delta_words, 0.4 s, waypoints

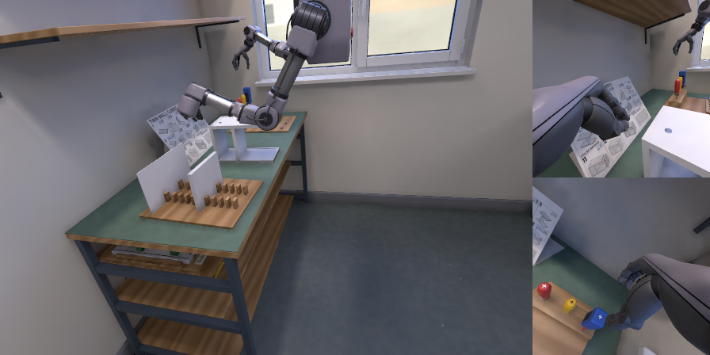R -186 248 2014, -1 100 -2, -98 0 22, 64, tips 15 7 125, 24 86 126, 5 87 125, -14 87 122, -36 86 110. L -352 360 1346, 20 75 63, 60 42 -68, 0, tips 14 -38 123, 20 -48 125, 5 -50 124, -11 -51 122, -37 -88 109. Base. Camera 1417, -5 47 88, 99 11 0

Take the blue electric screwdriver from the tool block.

R right 3 down 49 away 4 open 1t500499500i500500500m500500500r500500500l500500500 L right 0t501496499i500497500m500501500r500500500l500500500 B500500500
